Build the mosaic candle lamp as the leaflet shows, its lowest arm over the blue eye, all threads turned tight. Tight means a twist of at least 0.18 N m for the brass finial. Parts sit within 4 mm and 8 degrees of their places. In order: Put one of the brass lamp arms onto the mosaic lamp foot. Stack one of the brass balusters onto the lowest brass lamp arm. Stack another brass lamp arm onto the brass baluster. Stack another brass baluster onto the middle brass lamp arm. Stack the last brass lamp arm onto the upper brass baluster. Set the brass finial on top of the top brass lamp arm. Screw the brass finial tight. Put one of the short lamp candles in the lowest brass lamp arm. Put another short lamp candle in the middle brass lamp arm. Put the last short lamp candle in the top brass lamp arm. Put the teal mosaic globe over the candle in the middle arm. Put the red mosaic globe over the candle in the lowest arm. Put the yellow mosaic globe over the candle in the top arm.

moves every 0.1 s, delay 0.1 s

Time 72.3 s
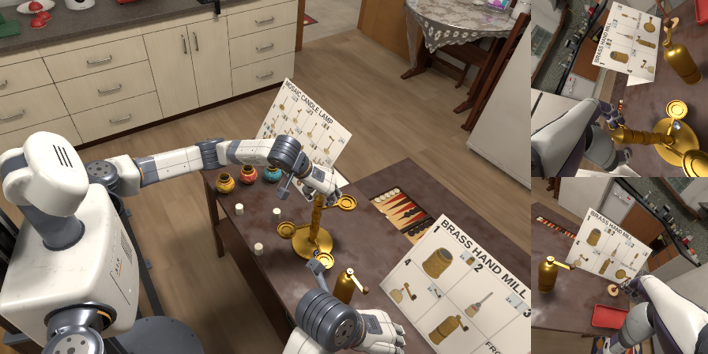C546 R547682317500600500598500521096t515488623i521606624m504606625r487607622l472604602e484683257 L539700422506597523404499527040t515481624i524426625m506425625r490460566l479461560e457693463

L500502503483500504500
L500502503487500503500
L500502502491500502500
hold
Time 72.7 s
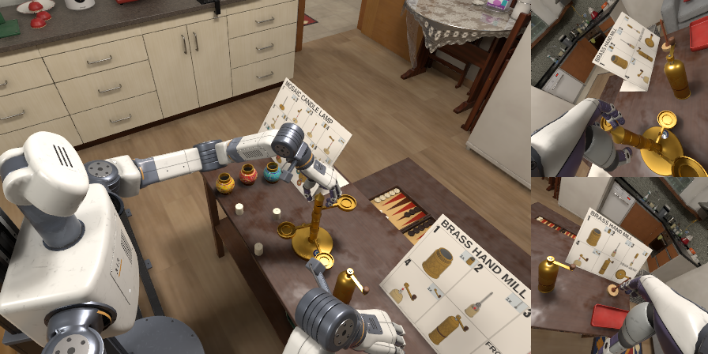C546 R547682317500600500598500521096t515488623i521606624m504606625r487607622l472604602e484683257 L539701423500600501404500527040t515481624i524426625m506425625r490460566l479461560e455696464

hold
Lt500499500i500501500m500501500
Lt500495500i500505500m500505500
hold
Li500505500m500505500
